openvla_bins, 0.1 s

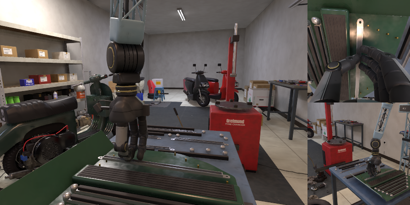R -73 152 546, 1 98 18, 27 -18 95, 0, tips 0 -7 173, 30 10 176, 0 15 178, -30 11 177. Camera 1142, -2 -98 -18

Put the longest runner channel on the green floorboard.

127 130 127 128 128 128 0 128 128 128 128 128 128 128 128 128 128 128 128
